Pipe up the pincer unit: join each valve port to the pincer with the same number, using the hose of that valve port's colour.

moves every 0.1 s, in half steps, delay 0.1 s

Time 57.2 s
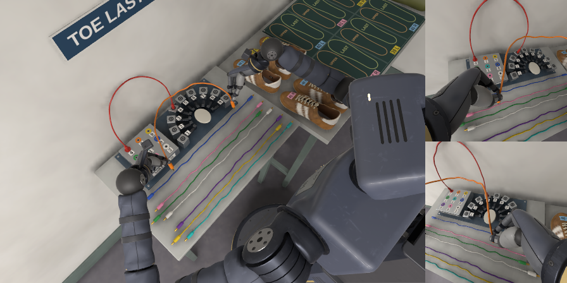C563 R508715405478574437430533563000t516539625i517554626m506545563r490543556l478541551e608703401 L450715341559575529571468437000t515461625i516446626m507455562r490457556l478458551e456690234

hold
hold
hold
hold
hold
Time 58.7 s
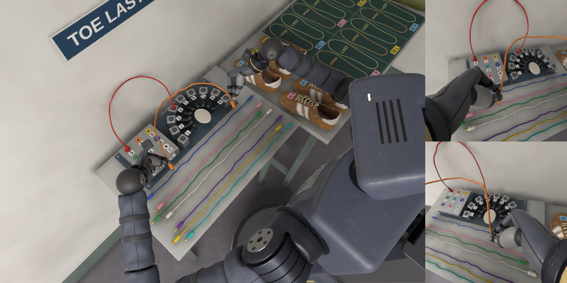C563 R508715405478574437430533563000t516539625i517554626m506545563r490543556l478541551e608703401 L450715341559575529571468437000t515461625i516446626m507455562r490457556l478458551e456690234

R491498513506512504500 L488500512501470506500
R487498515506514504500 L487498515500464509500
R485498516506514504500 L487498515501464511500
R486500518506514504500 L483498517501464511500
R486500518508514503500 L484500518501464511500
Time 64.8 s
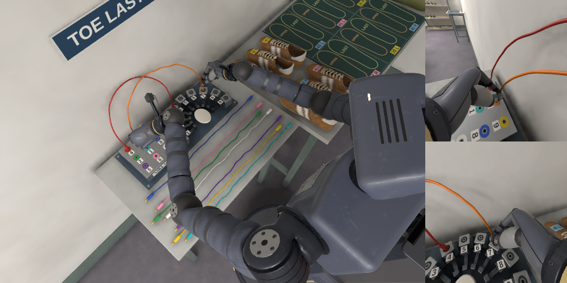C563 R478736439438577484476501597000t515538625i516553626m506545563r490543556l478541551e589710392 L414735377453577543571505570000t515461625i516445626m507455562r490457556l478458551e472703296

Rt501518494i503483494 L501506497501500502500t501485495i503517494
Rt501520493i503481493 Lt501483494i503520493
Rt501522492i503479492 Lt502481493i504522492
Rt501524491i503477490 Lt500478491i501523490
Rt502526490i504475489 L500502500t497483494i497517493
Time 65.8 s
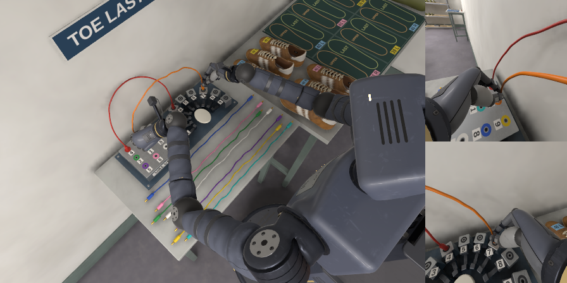C563 R479736439435575485476499597000t515540625i516554626m506545563r490543556l478541551e590711391 L415736376451575545571504570000t518461625i520446627m507455562r490457556l478458551e472704294

Lt500482493i501520492
R500508500501500493500 L498508501496500495500t502480492i504522491
R498512501503500483500 L496514502487500486500t502478491i505524489
R496518502507500472500 L493518503480498481500t501475490i503526488
R496524500506500466500 L493524503476498476500
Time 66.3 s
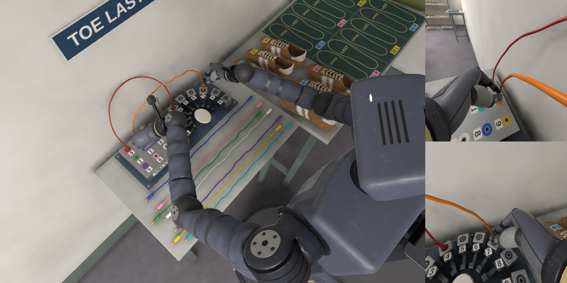C563 R480736439439578486476499597000t515539625i516554626m506545563r490543556l478541551e589710391 L415736376454578542571504570000t516461625i517446626m507455562r490457556l478458551e472703296

R496526500505500469500 L494524505479498479500t502476490
R496522502 L497522504487500486500
hold
hold
hold
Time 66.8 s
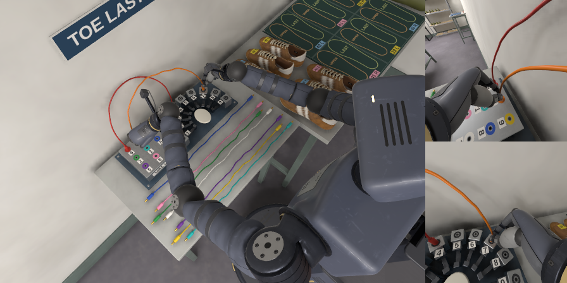C563 R480738439453588490476498597000t515539625i516554626m506545563r490543556l478541551e583707393 L415737376464588532571504570000t516461625i518446627m507455562r490457556l478458551e473699302

hold
hold
hold
R498530501 L498528501
R497538499 L498536501
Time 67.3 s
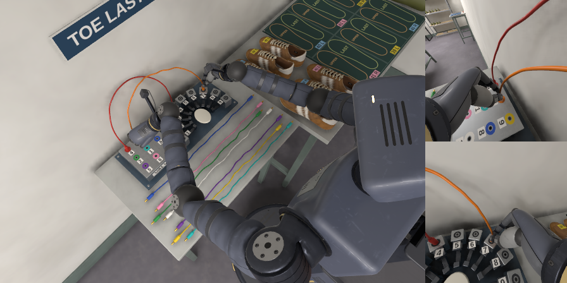C563 R480738439453588490476498597000t515539625i516554626m506545563r490543556l478541551e583707393 L415737376464588532571504570000t516461625i518446627m507455562r490457556l478458551e473699302

R499546498t501523491i504477490 L497546499
R500554500t501517494i503483493m500500501r499500501 L496554500
R499562503t500511497i502489497m500500502r500499502l501500502 L496560500t501477491i503526489e506506504
R500566504i502488496m500499504r500499503l501499503 L496560502t501480492i503523490e506504504
Rm500499504r500499504 L496560502t500485495i501517494m500500501r500501501l500500501e506506504
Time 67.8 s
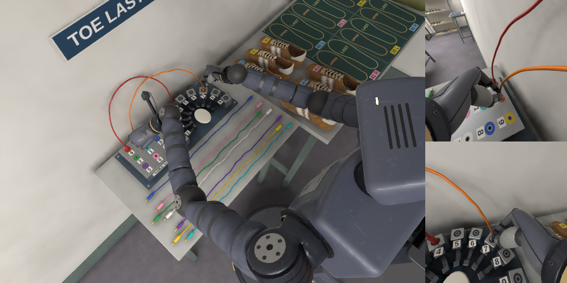C563 R479740439452587491476497597000t516540625i516555626m506545564r490543557l478541552e583708392 L415739376463587532571505570000t516461625i518446626m507455562r490457556l478458551e473699303

R496554502m500500504r500499503l500499502 L496554502t500490497i501511496m500501503r500501502l500501502
R495534503m500500502 L495532503m500501505r500501503l501501503
R497512504l500500501 L489496510r500501503l501501503
R499510503m500500501r500500501e501492506 L488476512t499489497i502508497m500500503r500501503
R500512500 Lt500487496i502510496
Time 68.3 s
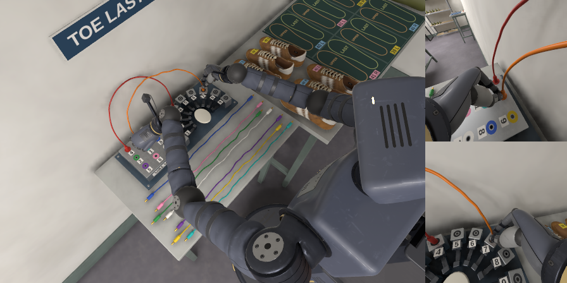C563 R479739439453588490476498597000t516540625i518555627m506544569r490541561l478540555e583708392 L416742375465589530571504570000t516461625i517451625m507456567r490458559l479459554e473700302

Rt500512496i501486495 Lt499488497i501508497
Rt500513496i501485495m500500499 L496498506m500501502r500500502l500501502
Rt500514495i502484494r500500499 Lr500500501l500501501
Rt500515495i502483494m500500498l501500499 Lm500500501
R501512502i502483494m500500499
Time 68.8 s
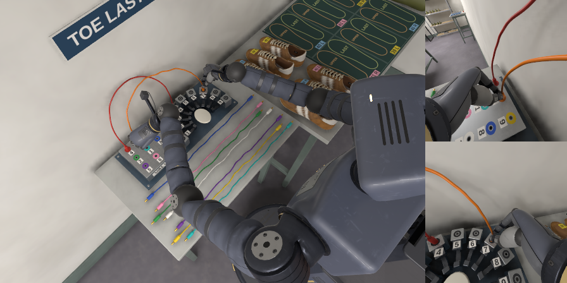C563 R479739439454588490476498597000t516540625i517555627m506544568r490541561l478540555e583707393 L415740376465589530571504570000t516461626i517451625m507457570r490459562l479461556e472698302

R501504502t500509496i501489496m500500501r500500501l500500501 L495498504t499493498i500503499m500500501r500500501l500500501
R503498501t500500498i500499498m500500505r500500502l500499502 L497494504t499501498i499494500m500500503r500500502l500500502
R503496501t500494499i499507499m500500506l501498503 L498492501t499506499i498488501m500500504r500501503
R509492500501500497500t500494500i499508499m500500505r500500502l501499503 L504490494498502501500i499490499r500501503l500500502
R530478497505498491500t500494500i499507499m500500502r500500502l500500502 L521478475491508500500i499491499
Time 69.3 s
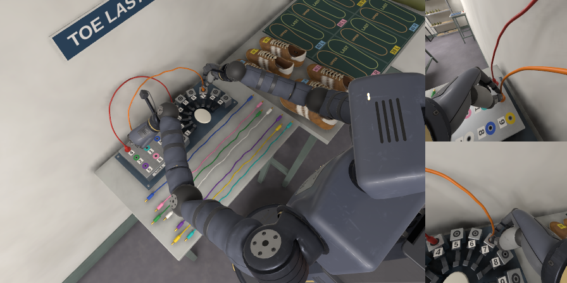C563 R480738439455589489476499597000t515536624i516557625m506544573r490541563l479539557e584707393 L415739376465589530572504570000t515464624i516443625m507456573r491460564l478461558e472698302

R549468492508494485500t500498500i500503500r500500502 L538470458482514500500i500497500
R553470486513492481500l500500501 L540470453476518500500i500500501l501500501
R548478480513490476500i500499501r500499501 L536478454471522500500
R544484475512490474500r500499501 L535482453469524499500e476502458
R544484471513490476500i500499500 L535486448470524497500e474500455
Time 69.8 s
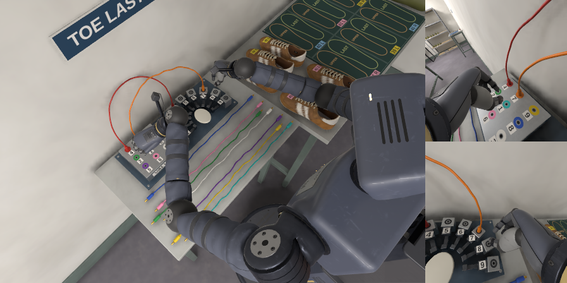C563 R494731435473596497468494595005t515533624i516561626m506544574r490540565l479539559e592705397 L425732363469594515583518553004t515467625i516439626m507456574r491460566l479461560e467702289

R550486466515490475500 L537488443470524497500e478500453
R551490463513490476500 L540488448471524498500e496514458
R540494468511492482500 L534490460478520499500e551560476
R530496475508494485500 L524496462482514500500e569572483
R526498479505494487500 L517500461482510500500e551548481
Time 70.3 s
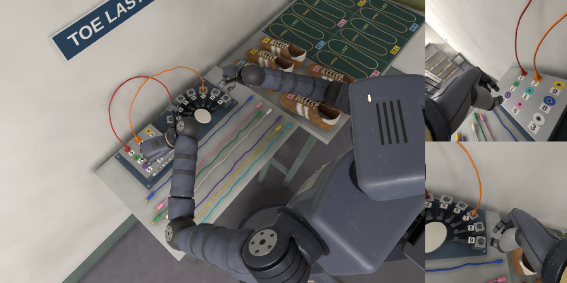C563 R505729428489599507460489591005t515533624i516560625m506544574r490540566l479539559e598705399 L434729351473596500591526532004t515467625i516439626m507456574r491460566l479461560e469707281

R529498478507496486500 L518498463482510500500e540536481
R539498464509494482500 L528500452478516499500e549542473
R549498453512490479500 L539500438473522499500e556544459
R554500450515490475500 L543500431471524498500e552538451
R553504449515490475500 L543504431469524499500e544532448
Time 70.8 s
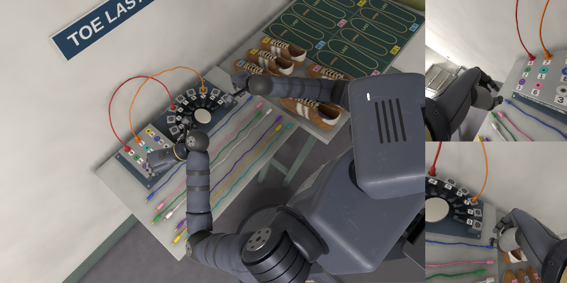C563 R516728419505599516452488587005t515533624i516560625m506544574r490540566l479539559e603704400 L442729337472595484595530511004t515467625i516439626m507456574r491460566l479461560e483720274

R551508449513490476500 L539508433469524499500e543528445
R550510450512490474500 L538512436471522498500e544524444
R550514450514492474500 L538514436471522498500e548520442
R548516451513492476500 L537516438469524499500e552516441
R543518456511492477500 L532518445471522500500e551512443
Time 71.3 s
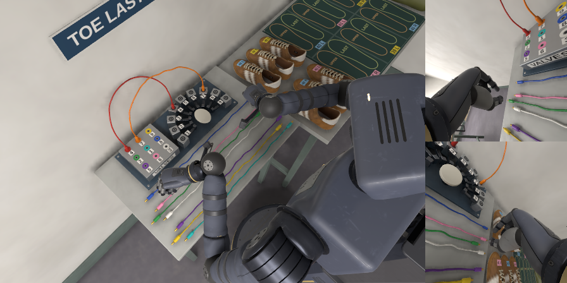C563 R531730406525592530442489581005t515533624i516560625m506544574r490540566l479539559e607705399 L452731318468588465594528482004t515467625i516439626m507456574r491460566l479461560e495727258

R536520459512490479500e509534467 L529518449473520499500e550508446
R532524461512490479500e518572421 L528522452473520499500e552506445
R537528461513492476500e523578403 L528528452472522497500e557502442
R537532461515492475500e523554421 L529532453471524498500e561498443
R531536463515490475500e519532447 L526534457471524498500e562494444
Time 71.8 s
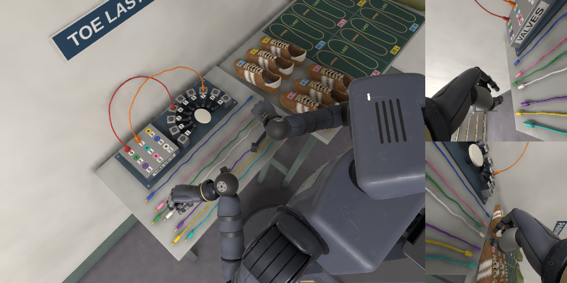C563 R542736395540581543434493574005t515533624i516560625m506544574r490540566l479539559e611717385 L460737304460578451588518457004t515467625i516439626m507456574r491460566l479461560e510729243

R526542470515490475500e518522458 L521540466471524498500e542488447
R522544476515490475500e517520461 L518544472471524498500
R517554479512492479500e518520454 L513554476473520499500
R511564482510494484500e521522446 L511564482478516499500
R508550489507496490500e517514457 L507550488487512500500
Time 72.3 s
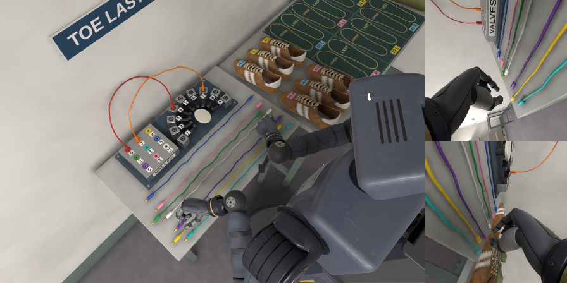C563 R549748388551565557427499568005t515533624i516560625m506544574r490540566l479539559e616724372 L465749295449563442577503436004t515467625i516439626m507456574r491460566l479461560e518726229

R505522496 L505522496
hold
R499500503500500500500
hold
R500500500
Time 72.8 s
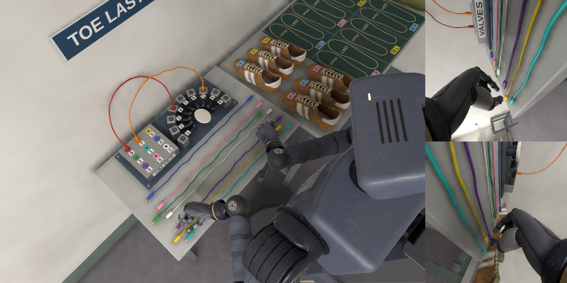C563 R549753388553562559426500567005t515533624i516560625m506544574r490540566l479539559e618726367 L466753294447561441574500433004t515467625i516439626m507456574r491460566l479461560e518724226

Le489500501
Le453494498
Le420486498
L498500501e409480503
Le411478508
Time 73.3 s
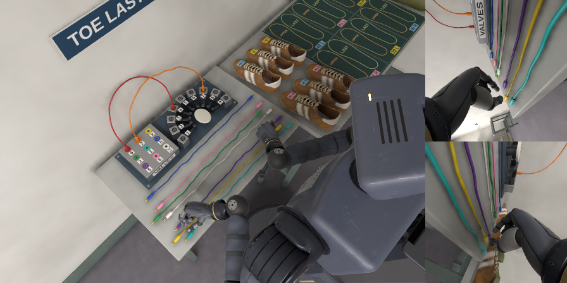C563 R549753387553562559426500567005t515533624i516560625m506544574r490540566l479539559e618726367 L466753294447561441574501433004t515467625i516439626m507456574r491460566l479461560e508723226

Le416476513
Le420474518
L500500500e424472522
Le430472526
Le445474524
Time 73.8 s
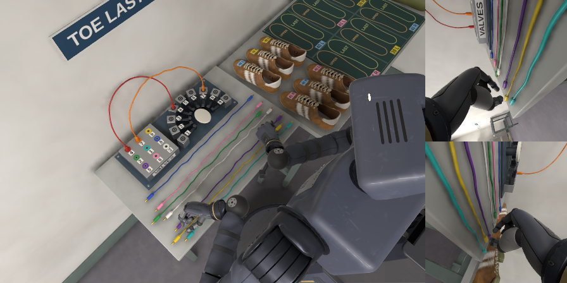C563 R549753387553562559426500567005t515533624i516560625m506544574r490540566l479539559e618726367 L466753294447561441574501433004t515467625i516439626m507456574r491460566l479461560e486716229

hold
hold
L502500499
hold
hold
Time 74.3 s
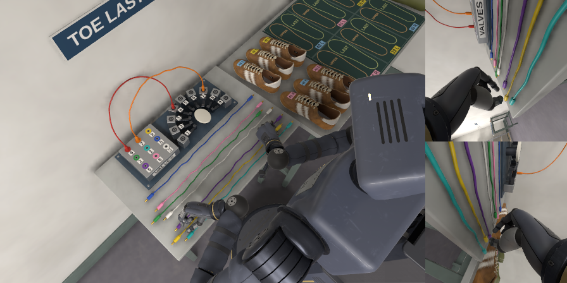C563 R549753387553562559426500567005t515533624i516560625m506544574r490540566l479539559e618725367 L466753294447561441575500433004t515467625i516439626m507456574r491460566l479461560e479713232

Re496498511
Re489490529
R500500500e485484543
Re483482543
hold
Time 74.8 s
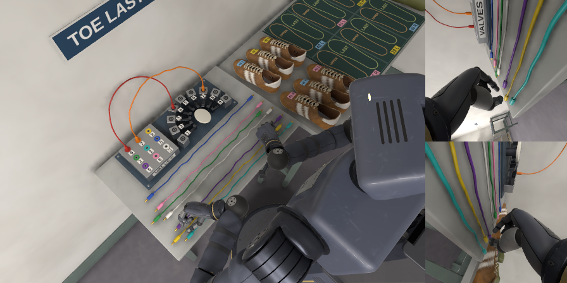C563 R549753387552562559426500567005t515533624i516560625m506544574r490540566l479539559e617724372 L465753294447561441574500433004t515467625i516439626m507456574r491460566l479461560e479713232

hold
hold
R507518506500498500500e516502492 L496520495
R515536513e532504483 L491538491500498500500e521508484
R518534516e531504481 L492534488e528510480
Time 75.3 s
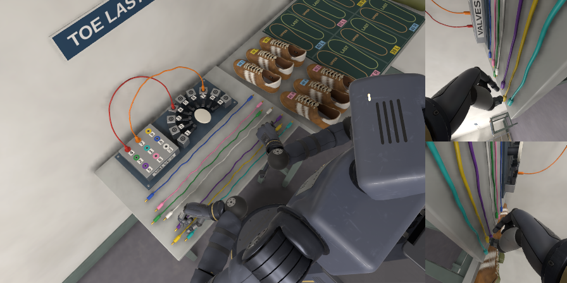C563 R550756388552562559425500566005t515533624i516560625m506544574r490540566l479539559e617722375 L465756293447561441575500433004t515467625i516439626m507456574r491460566l479461560e479713232

R513520514500500500500e523502487 L494520492e519506484
R509512509e516502488 L491510491e510498484
R504506505e512502488 L488506488e507496481
Re506502493 L488504488i500498500
L492500493
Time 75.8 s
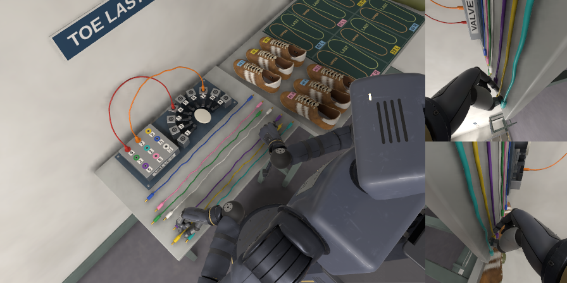C563 R553760391552562559425500566005t515533624i516560625m506544574r490540566l479539559e622723371 L462760290448561441575500434003t515467625i516440625m507456574r491460566l479461560e484714227

R500500500 Lt500501500
L499500498
hold
hold
Li499499501
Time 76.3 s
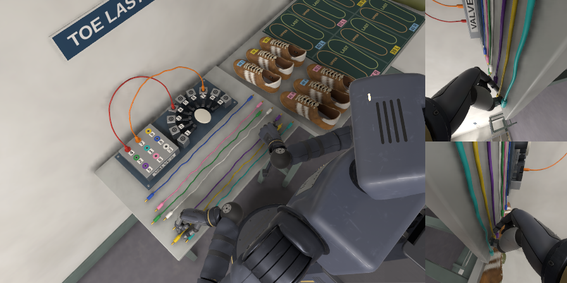C563 R553760391552562559425500566005t515533624i516560625m506544574r490540566l479539559e622723370 L462760290448561441575500434004t515467625i516439625m507456574r491460566l479461560e484713226

Rt500505500i500496500 Lt500494500i500503501
R500502500e503504492 L500502500i500505500
R500504500t500505500i500495500e506506484 L500504500t500494500i501508500
Rt500505500i501495500e505506482 Lt500495500i501509499
Rt500504500i501495500 Lt500495500i501510498
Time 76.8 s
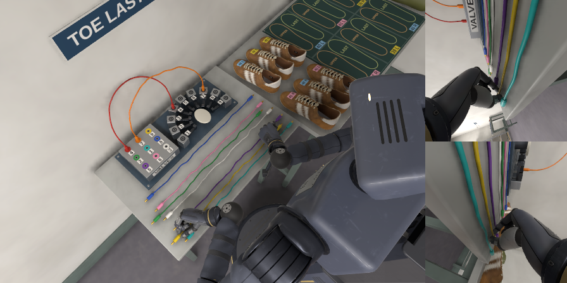C563 R553760391552562559425500566000t515538624i516557626m506544574r490540566l479539559e623724369 L462760290447561441575501434000t515461625i516442627m507456574r491460566l479461560e484713226

Rt500505500i501493499 Lt500494499i502511497
Rt500507499i501492498 Lt500493499
Ri501492498 Lt500496499i501508498
Ri501495499 Lt501489496i503516495m500500499r500500499l500500499
Rt501512496i503486496m500500499r500500499l500501499 Lt502481492i504525491m500500497r500500497l500500497
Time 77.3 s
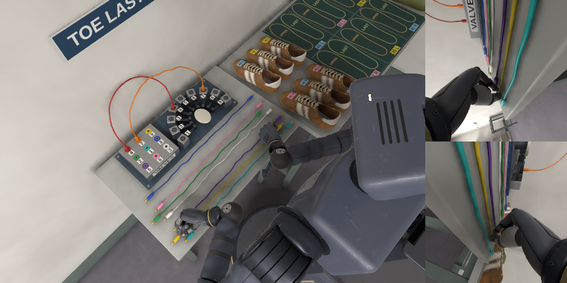C563 R553760391552562559425500566000t515539626i516555627m506544574r490540566l479539559e623724367 L462760290447561441575501434000t515459625i516443627m507456574r491460566l479461560e484713226

Rt502521492i504479492m500500497r500500497l501500498 Lt503477490i506529488
Rt502526489i504474489l501500497 Li505528488m500500497r500500497l501500497
Ri505474489m500500497r500500497l501500497 Lm500500497r500500497
Rm500500497r500500497 Lm500500497l501500498
Rm500500497l500500498e497496512 Lm500500497r499500497l500500498
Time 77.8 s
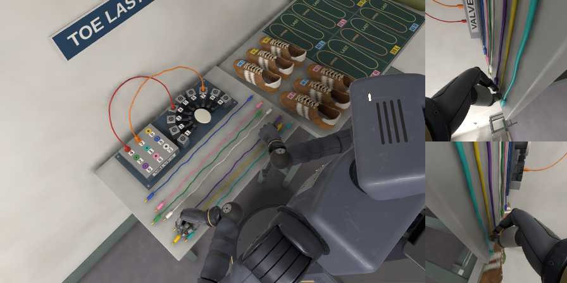C563 R553760391552561559425500566000t515539626i516554626m506544570r491540562l479539556e623724367 L462760290447561441575501434000t515459625i516444627m507456569r491460561l479461556e484713226

Rm500500497r500500497l500500498e489486538 Lm500500497l500500498
Rm500500497l500500498e482478555 Lm500500497r500499497l500500498
Rm500500497r499501497l500501498e478476557 Lm500500497l500499498
Rm500500497l500501498e476476553 Lm500500497r500499498
R501496502494500501500m500500497e479474550 L500496500499500494500m500499498r499499499l500499499
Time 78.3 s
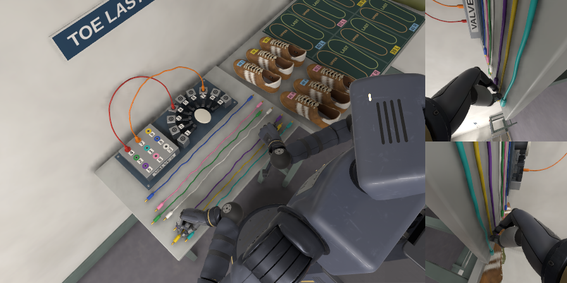C563 R553760391552561559425500566000t515539626i516554626m506544566r490541558l479540553e620721377 L462760290447561441575501434000t515459625i516444627m507456565r491459558l479460552e484713226

R498472501480500500500m500501498r500501499l500501499e494474540 L500472500502500481500r499499499l500499499
R496446502468502502500t502522491i504479491l500501499e505478529 L499448503507498468500i505527489m500499499r500499499
R496438500464504504500t501520492i503481492m500501499r500501499e507482521 L501438506510498464500t502478491r500499499l500499499
R495440498463504506500t501519493i503481493r500501499l500501499e504486518 L502438508510496464500t502476490i505528488r500498499
R493440499463506506500t500520493r500501499 L502440510510494464500t502477490i505527489
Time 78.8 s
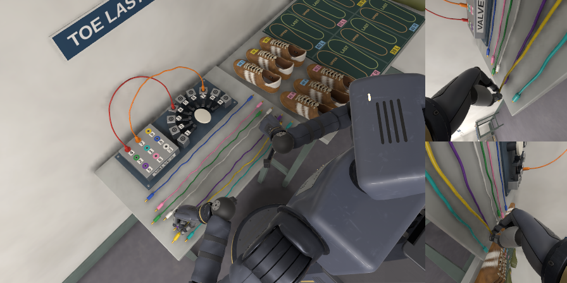C563 R552750390551575543426514566000t519539626i521555627m506545563r490542556l478541551e618715387 L462750291464575444574487434000t515459625i516444627m507455562r490458556l478458551e480709224

R488442499466506507500t497518493r500501499e488476532 L502444510511494466500t502478491i505526489
R489450496472504506500t498520492e477438573 L502450510509496472500t502477490
R494458496478506504500t502523492i494484493e478428576 L504458509507496477500t502483494i504521493
R495460498477508502500t504522492i495485492e485448549 L503460512506494480500t501488496i503516495
R488452499472508506500t505513496i497487494m500500501r500500501e492458535 L501454517508492474500e483500525
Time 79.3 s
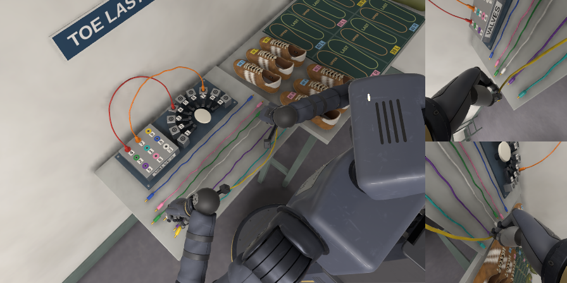C563 R549735389548586516428528564000t509549622i519547624m506546562r490543555l478542551e614701401 L464736294490586450572472436000t515459625i516444627m507455562r490457556l478458551e475706225

R482446504468510508500t507509497i501489495e495452537 L501446526512490470500t501488496e461482529
R477448513466512512500t508506498i501490496m500499500r500501500e500446538 L499446536516488468500e453472531
R472454520467512513500t508506499i501491497e509444533 L495452542516488468500t500487495i502517494e461478534
R471462522467514515500e515452526 L494462549519486469500t500488496i501516495e470482530
R470470525470514516500e518470514 L494472554520486473500i502516495e473478522
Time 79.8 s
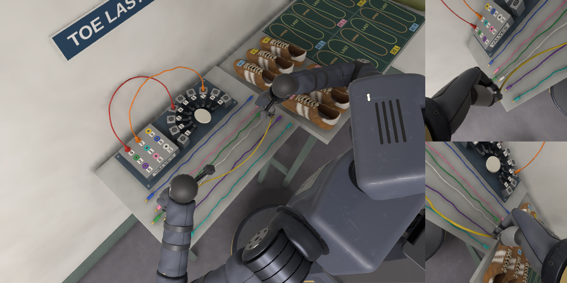C563 R543723390539591488431538561000t508548623i517546624m506546562r490543556l478542551e614690409 L465724303517591462569461439000t515460625i516444627m507455562r490457556l478458551e466702232

R470478525472514520500t508507498 L495478551524486476500e476474509
R472482524473516523500 L495482551525484477500e479474499
R473484522476516524500 L496484548527484478500t501485495i503518494e482472491
R473486517476516524500 L499486545527486478500t501483494i503520493e492484488
R476490511476514524500e523516487 L501488539528486480500t501481493i503522492e507504488
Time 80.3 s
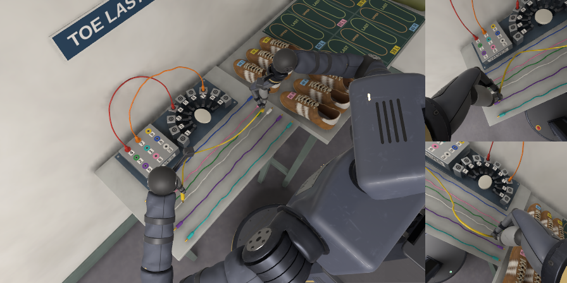C563 R534718396517590461431540561000t508548623i517546624m506546562r490543556l478542551e620686410 L464718318541590487569460439000t516460625i517445627m507455562r490457556l478458551e460695235

R477490507479514525500e525520484 L504490538529484482500t500482493i502520492
R479492503480514527500 L507494534531486481500t500487496i501515495
R481494502480514529500 L508496532532486483500
R480498500480514529500 L507498530530486484500
R482500500480514527500 L508498527530488484500
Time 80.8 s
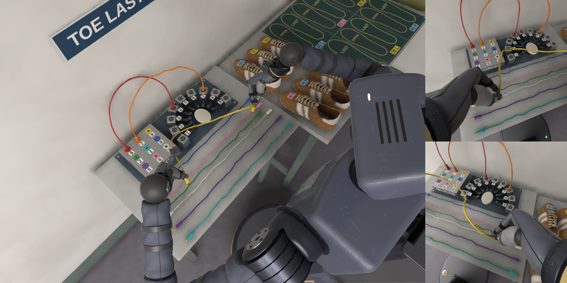C563 R527715397489581442430535562000t508548623i517546624m506546562r490543556l478542551e626690406 L466716329556581517570465438000t515460625i516444627m507455562r490457556l478458551e464699231

R488500499486508518500 L504500518520492491500
R496500500
L500500500502500499500
hold
hold
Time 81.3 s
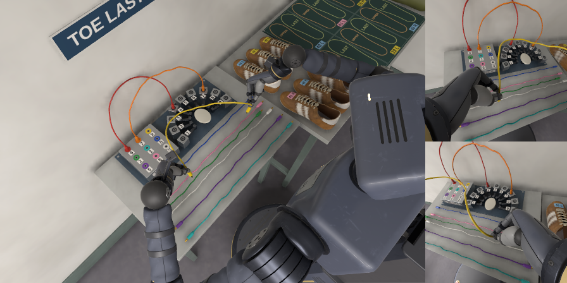C563 R524715396478575437430533563000t508548623i517546624m506546562r490543556l478542551e630693403 L467715332560575529571468437000t515460625i516444627m507455562r490457556l478458551e469703229

hold
hold
hold
hold
R494500507503502501500 L490500511499486507500
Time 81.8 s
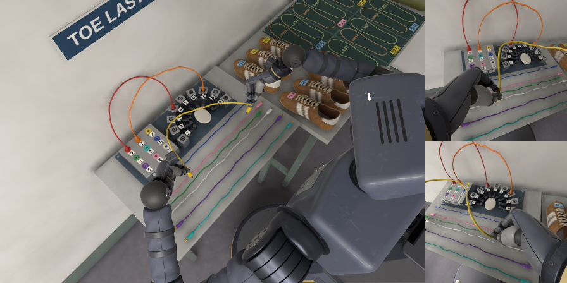C563 R525715396478575437430533563000t508548623i517546624m506546562r490543556l478542551e630693403 L467715332560575529571468437000t515460625i516444627m507455562r490457556l478458551e469703229

R491500513504502500500 L482500524499472512500
R488500517504502498500 L479498532501468513500
R487500519504502498500 L478498533501466513500
R487500519504502498500 L476500533501466513500
R487498519505502497500 L476500533501466513500
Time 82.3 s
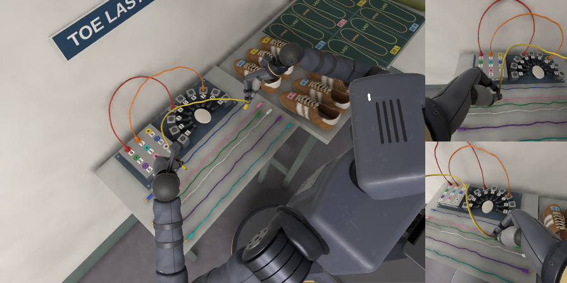C563 R521715401478577440431531565000t508548623i517546624m506546562r490543556l478542551e627693404 L461715341540580544589477460000t515460625i516444627m507455562r490457556l478458551e470708237

R488498521505502497500 L474498534501466513500
R486498522504502498500 L473498537500468513500
R486502522504502498500 L472500540500468513500
R484500523505502497500 L469500543501466513500
R483500525505502497500 L468498546501466513500
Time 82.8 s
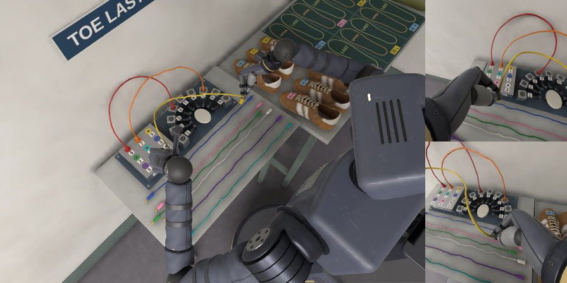C563 R518715406479580443433530568000t508548623i517546624m506546562r490543556l478542551e622693406 L453715350518583553598487487000t515460625i516444627m507455562r490457556l478458551e471712249

R481498526504504500500 L467498547500466515500t501487495i503517494
R480500529504502500500 L463500553500466515500t501488496i503516495
R479502532505502497500 L457502560501468513500
R477502535 L452504567501468513500t501487495i503517494e502488581
R474504539504502498500 L448506568501470513500t501484494i503519493
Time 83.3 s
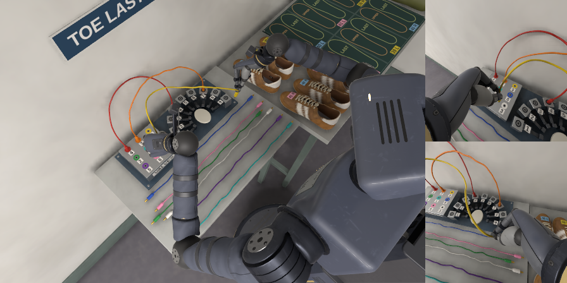C563 R513715414479582447435528570000t508548623i517546624m506546562r490543556l478542551e616693407 L441716365491583555598499518000t516460625i517444627m507455562r490457556l478458551e473714269

R474508539504502500500 L446508569501472511500t501482493i503521492
R473514537504502500500 L446514569501474511500t500480492i501524490
R477532535504502498500 L452532567501476511500t500478491i502526489
R479550532504502498500 L458552557502480508500t502479492i505525490
R487568519 L472572535500488504500t501482493i503523491m500500501r500500501l500500501e514492535
